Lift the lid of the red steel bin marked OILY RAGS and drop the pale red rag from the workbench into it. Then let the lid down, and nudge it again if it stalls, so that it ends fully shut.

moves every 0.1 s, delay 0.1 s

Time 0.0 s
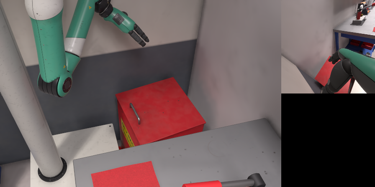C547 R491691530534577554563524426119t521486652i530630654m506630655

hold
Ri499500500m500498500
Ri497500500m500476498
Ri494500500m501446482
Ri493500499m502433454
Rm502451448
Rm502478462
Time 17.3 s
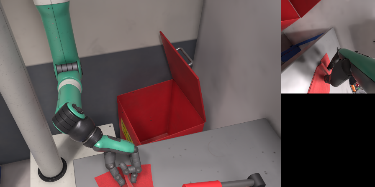C547 R486709358517581444597497525002t521543654i523578657m509554592

Rt500505500i502486498
Rt500505500i502488498
Rt500505500i502488497
Rt500505499i502489497
Rt500504499i501493498
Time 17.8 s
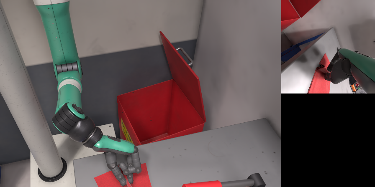C547 R485709358516581444597497524000t521547654i524568656m509554592

Rt501510497i502489497m500500499
Rt502515496i503484495m500500496
Rt502519494i503480493
R499504500m500500496
R499503500m500500496
Ri504479493m500500496
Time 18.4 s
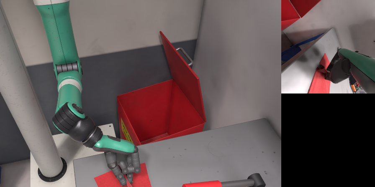C547 R485709358516581444597498524000t521549654i524569656m509554588

R499502500m500500496
R499495500m500500496
R499485500m500500496
R501470500t501516495i502482494m500500496
R501458502t500511496i500486495m500501497
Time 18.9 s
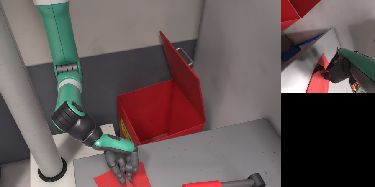C547 R485704358515582445597498524000t522548654i527568656m509554581

R502453507t500510497i500487496
R504453512t500512496i500486495m500501499
R507459518t501515495i502485495
R509468524t502517495i503484495
R507480520t502517495i503482494
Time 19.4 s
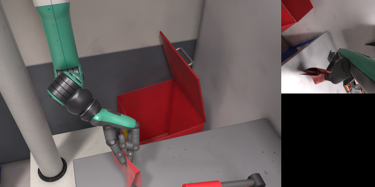C547 R487681365515582444597498524000t521548654i524568656m509556579

R503492509t502519494i503480493
hold
Rt502515495i503485495
Rt501511497i502489497
hold
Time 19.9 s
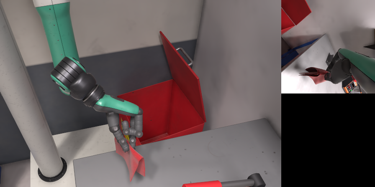C547 R489677369515582445597498524000t521546654i525566655m509556579

Rm500500501
hold
hold
hold
hold
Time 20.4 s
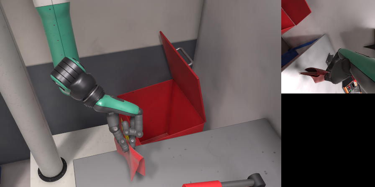C547 R489677369515582445597498524000t521546655i525566655m509556580

hold
hold
hold
hold
hold
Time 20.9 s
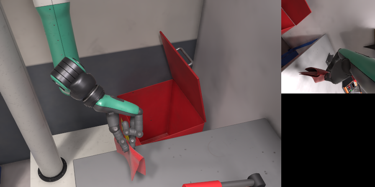C547 R489677369515582445597498524000t521546655i525566655m509556580

hold
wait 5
R503500501
R515499507
R528497514501500499500
R538496520502501498500
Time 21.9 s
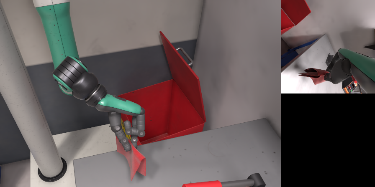C547 R493677371515582445597498524000t521546655i525566655m509556580

R543496523502501497500t501513496
R544497527501501497500t502515496i502488496
R544497529501502496500t502516495i502486495m500500499
R542498531502503496500t502517495i502485495
R539500533501503496500t502520494i502483494
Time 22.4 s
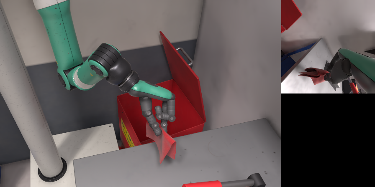C547 R517675385517583447598493520000t521545655i525565655m509556579

R537503537500503496500t502522493i503482493
R534506541500504496500
R528510543500505496500
R523513545500506497500
R518516546500506497500t503519494
